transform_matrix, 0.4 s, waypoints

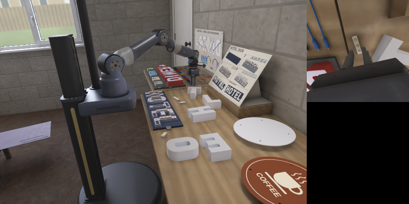R 629 317 45, -1 -1 -100, 18 -98 0, 27. Base. Camera 151 -1136 540, 10 92 -38, 99 -14 -7
matrix: 0.984 0.179 -0.007 0.629 0.179 -0.984 -0.006 0.317 -0.008 0.005 -1.000 0.045; gripper: 0.027
base: 0.000 0.000 0.000

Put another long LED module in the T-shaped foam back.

matrix: 0.983 0.186 -0.005 0.638 0.186 -0.983 0.000 0.317 -0.005 -0.001 -1.000 0.042
